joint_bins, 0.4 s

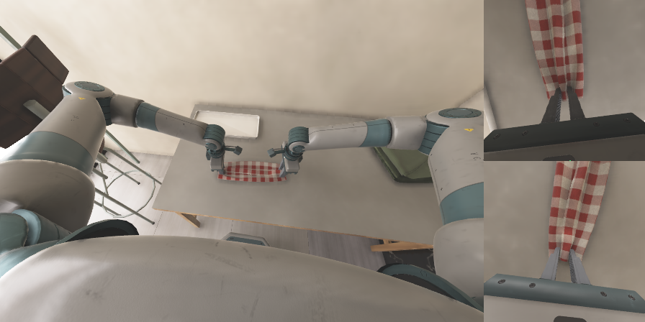R joints 78 32 -112 112 65 -68 -10, 507 -129 17, 6 1 -100, 99 14 6, 24. L joints 77 36 -112 118 61 -70 8, 479 158 17, 6 1 -100, -99 -14 -6, 17. Torso joints 696. Base. Head 8 58. Camera 123 10 697, 52 7 -85, 14 -99 0

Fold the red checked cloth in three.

125 132 127 143 97 124 148 47 125 128 125 141 99 118 148 33 128 128 128 128 128 128
